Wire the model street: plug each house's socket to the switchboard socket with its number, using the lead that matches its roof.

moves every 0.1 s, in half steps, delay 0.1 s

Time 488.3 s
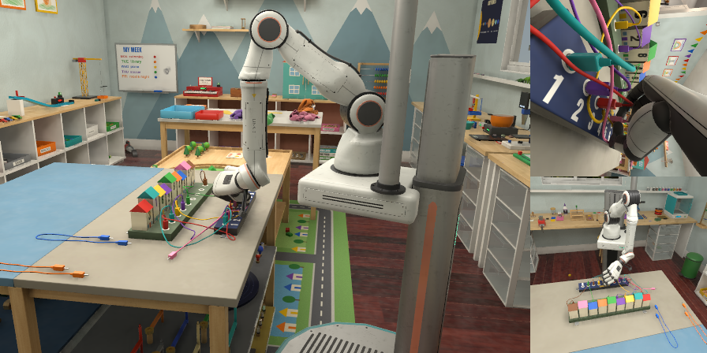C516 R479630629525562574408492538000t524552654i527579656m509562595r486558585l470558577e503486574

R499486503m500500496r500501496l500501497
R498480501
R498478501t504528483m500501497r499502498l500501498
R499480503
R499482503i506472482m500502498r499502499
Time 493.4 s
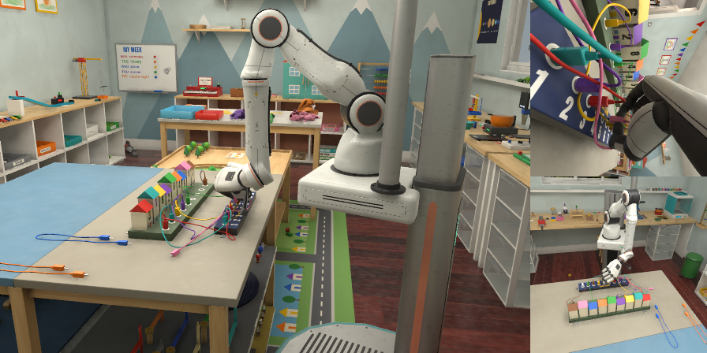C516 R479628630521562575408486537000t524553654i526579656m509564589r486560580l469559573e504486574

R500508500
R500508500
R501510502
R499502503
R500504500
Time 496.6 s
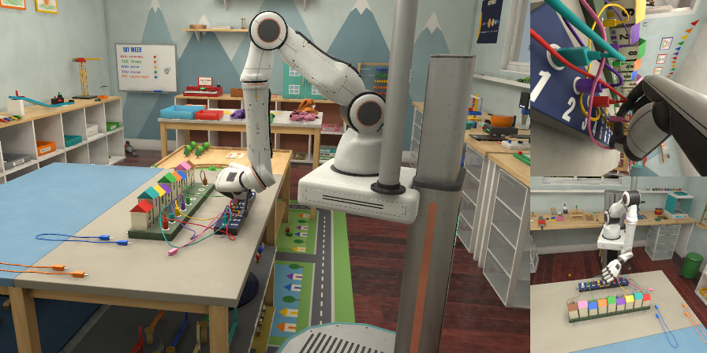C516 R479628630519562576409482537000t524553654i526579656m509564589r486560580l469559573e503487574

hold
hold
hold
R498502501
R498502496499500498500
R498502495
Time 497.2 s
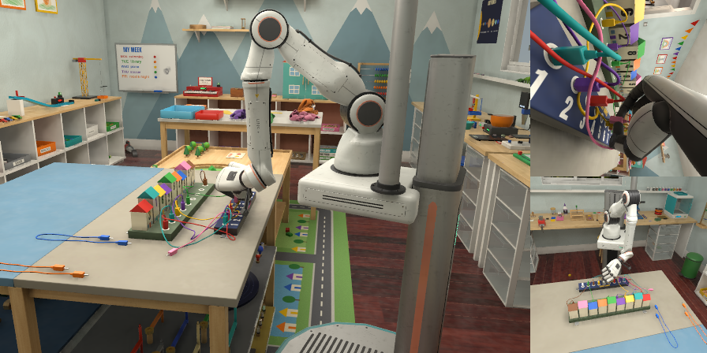C516 R479627630519562576409482537000t524553654i526579656m509564589r486560580l469559573e503486573

R497504497497500497500
R498506501
R499508503
R500508500
R499506498
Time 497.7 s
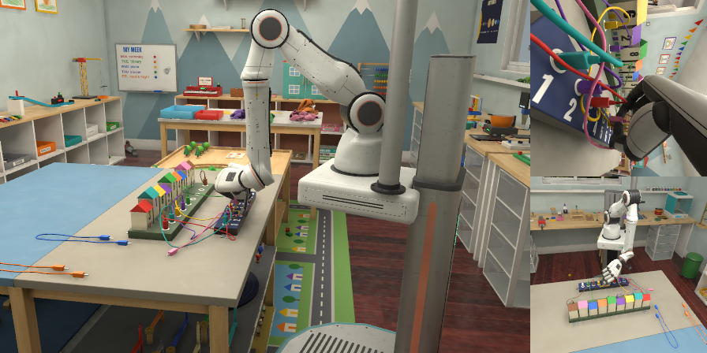C516 R479628629520563575409484538000t524553654i526579656m509564589r486560580l469559573e503486573

R500506500
R499506503
hold
R500506504
hold
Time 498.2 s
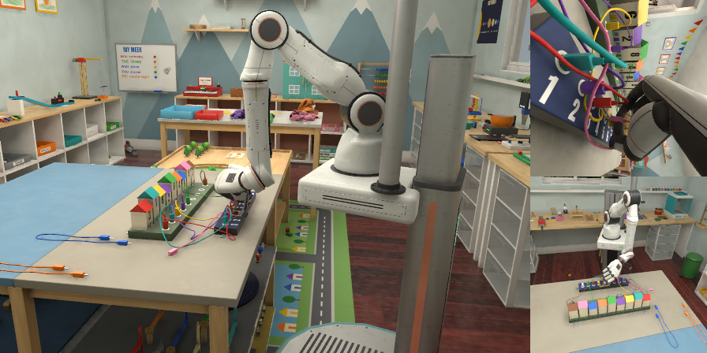C516 R479629629520563575409484538000t524553654i526579656m509564589r486560580l469559573e503487573

R499508503
hold
hold
hold
R500506504
R499506507
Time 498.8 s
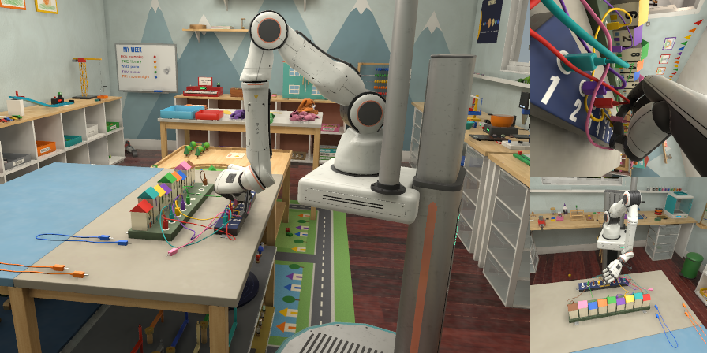C516 R479629629520563575409484538000t523553654i526579656m509564589r486560580l469559573e503487573

R496506506498500496500
R496506506497500493500
R498506505
R497510503
R499514503
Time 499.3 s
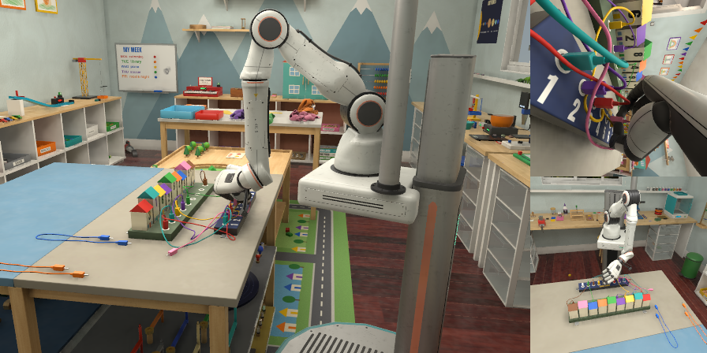C516 R479630629522564574408487538000t523553654i526579656m509564589r486560580l469559573e503486574

R500516504
R500518504
R500520504
R502522504
R502520504
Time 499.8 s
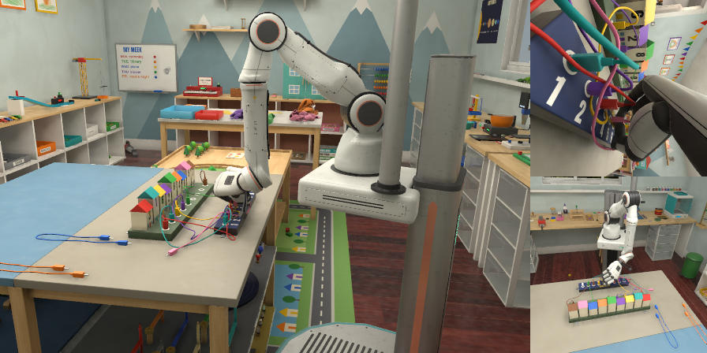C516 R478632629522564574408487538000t520553653i526579656m509564589r486560580l469559573e501489574

R502520504
R502524504
hold
R501520506
R501516506
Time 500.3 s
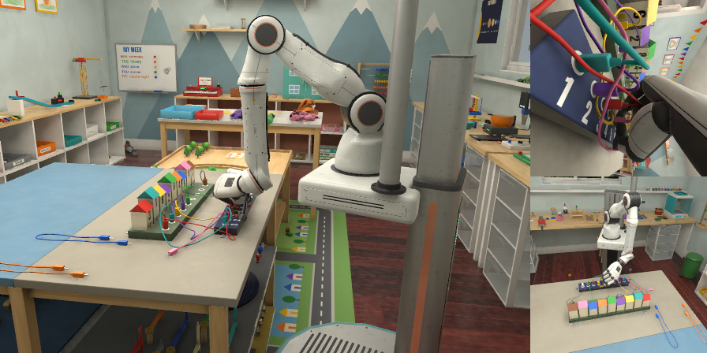C516 R478633629521564574408487538000t517553652i526579656m509564589r486560580l469559573e501490573

R501514506
hold
R502514505
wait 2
R501516506
R501520506
R502522505
R502524505
R501524506
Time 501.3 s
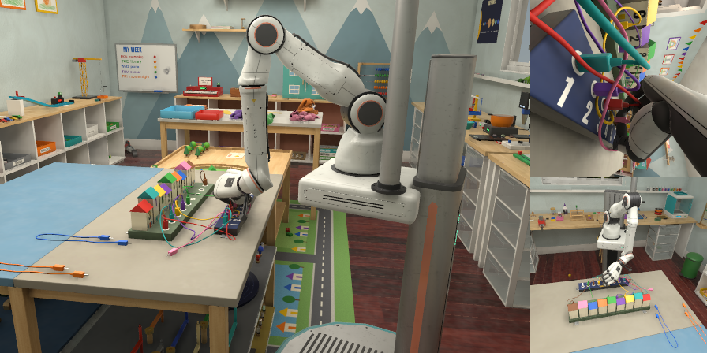C516 R478633629521564574408487538000t517553651i526579656m509564589r486560580l469559573e500490573

hold
R501520506
R502516505
hold
hold
R502506505
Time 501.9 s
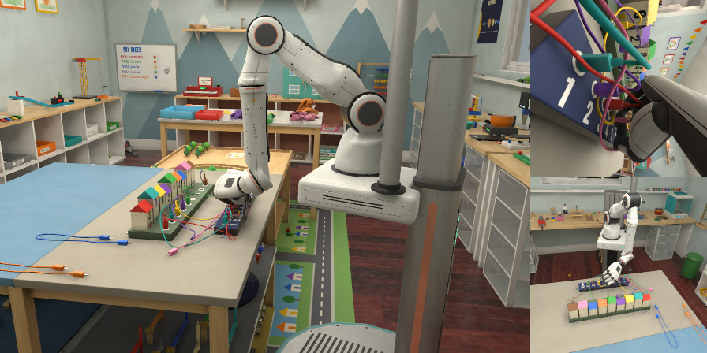C516 R478633629521564574408487538000t516553651i526579656m509564589r486560580l469559573e501490573

R502496505
R502496505
hold
hold
R502502504
R500506504
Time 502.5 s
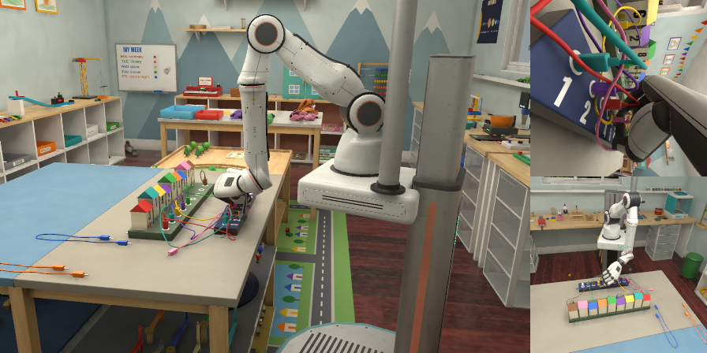C516 R478633629522564574408487538000t519553653i526579656m509564589r486560580l469559573e501489573

R500508504
R502510504
hold
hold
Rt510527486r500501499
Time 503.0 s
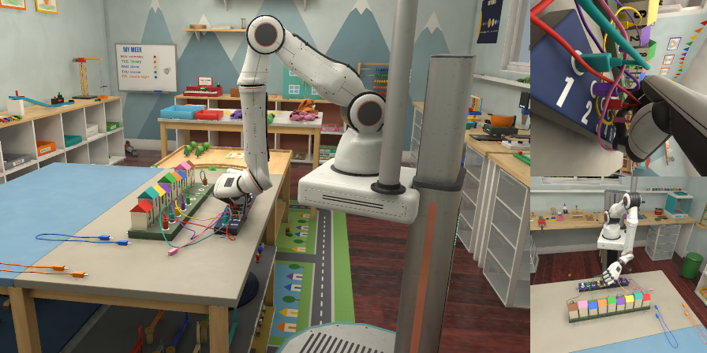C516 R478633629521564574408487538000t518553652i526579656m509564589r486560580l469559573e501490573

R502508505499498498500t509519491i504480488m500499504r500500502l501499502
Rt508504498i501496496m500497510r501496505l502496505
R502506505500502500500t506493502i499508500m499500511r500497508l501497510
Rt506492503i498510501m499501510
R498496501t504492503i498509501m500500503r500499504l500500506
R495476489492502501500t504492503i499504501m500500504r500500503
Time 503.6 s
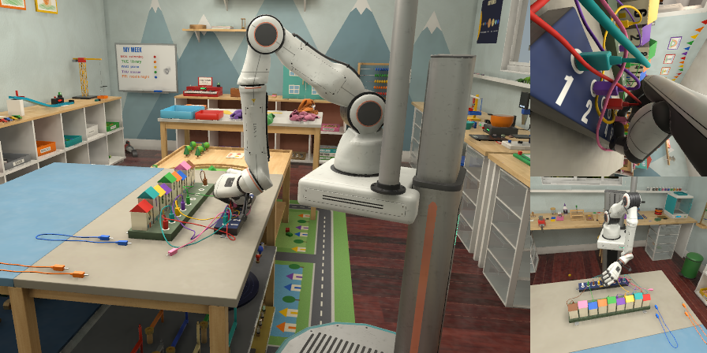C516 R479633629522564574408487538005t523549653i525587657m509563601r486558588l469556582e501489574

R491456475481506506500m500500504r500500503l501500502
R483440457472510510500i500499500r500500503
R477434444465512511500t498502499m500500502r500500503
R469438431462512513500r500500503
R463446418461512515500t498503499
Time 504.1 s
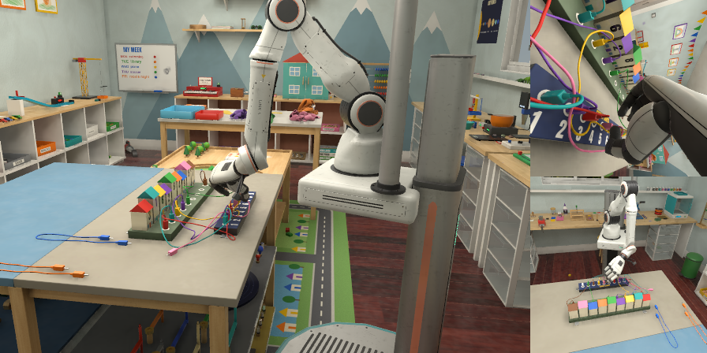C516 R474618615520582554413490548011t525544655i525589657m509562605r486557593l470556585e522468573

R459460407461512515500
R454470402463512514500
R454482402465512515500
R453490398464510518500
R455502399464510518500
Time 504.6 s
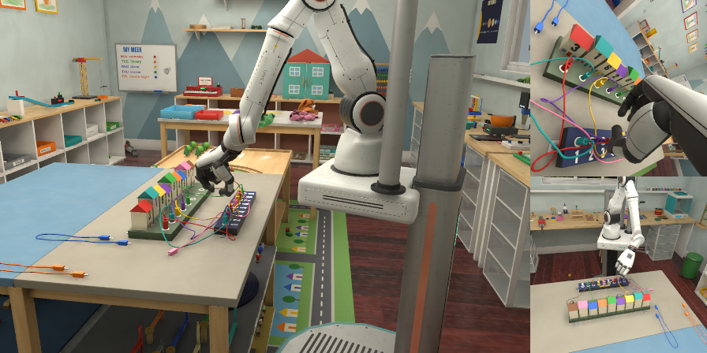C516 R463612590511596526419494559010t524545655i525589657m509562605r486557594l470556585e535461570

R455508399467510519500
R455518404468510521500
R458526409468508521500
R463530418470508520500
R471532430473506518500
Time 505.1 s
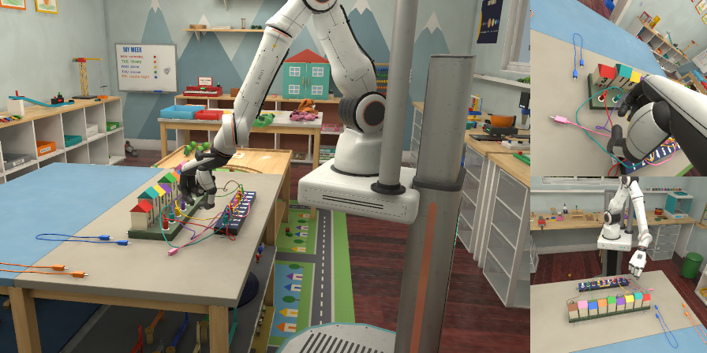C516 R451616562495600498425497567010t524545655i525589657m509562605r486557594l470556585e531464563

R476534445477506517500
R479534459479506516500
R483536466481504515500
R486538473482504514500
R488538479485504515500
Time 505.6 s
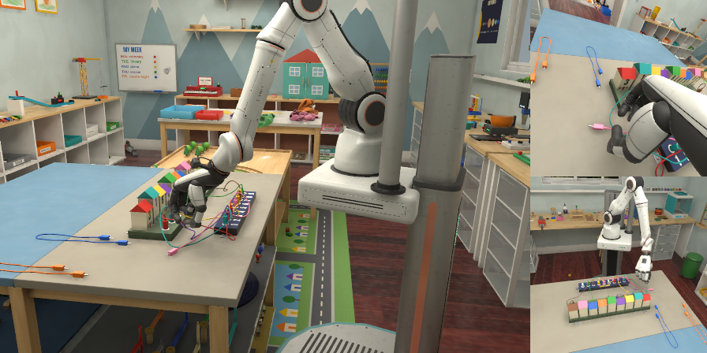C516 R444624548480596480429500571010t524545655i525589657m509562605r486557594l470556585e522471558

R493540484485506515500
R496538491486504513500
R497536497488504512500
R498528501490502511500
R500520500492502508500
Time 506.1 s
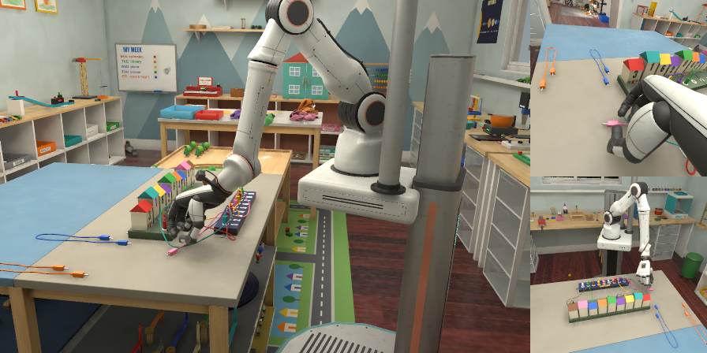C516 R442633543468590470432500574009t524545655i525589657m509562605r486557594l470556585e514479554

R501512502
R499506503498500501500
hold
hold
Rt500499500
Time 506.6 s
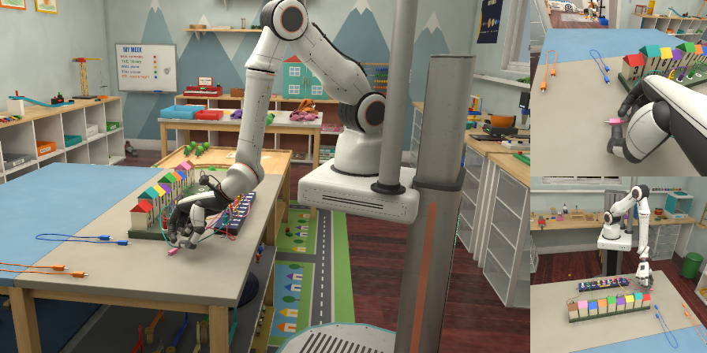C516 R442635543466588468433500574009t524545655i525589657m509562605r486557594l470556585e513481553

R494502507500496500500t500500499i500498499
R489504509500492500500t501506498i502492497m500500498r500500497l500500498
R488504512500490500500t500501500i500498499m500500501r500500499l500499500
R491504509500488500500t501507498i501493497m500500498r500500497l500500498
R492504508500488500500t500498501i499503501m500500502r500500502l500500501
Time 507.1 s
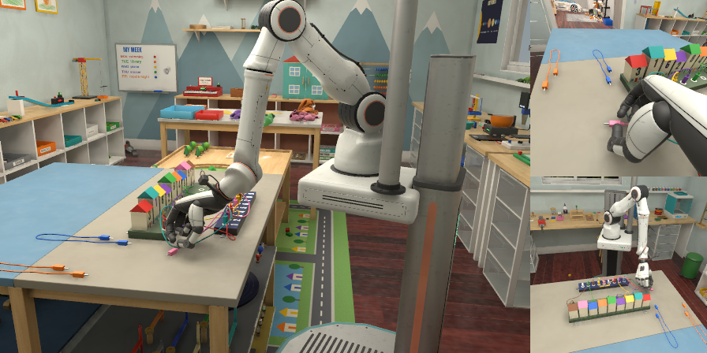C516 R440635544468588467428500570005t525548654i526585655m509562604r486557592l470555584e511481557

R494506505498488501500
R495506504498488501500i499504502
R496510506500488500500
R496516506
R497522503500496500500
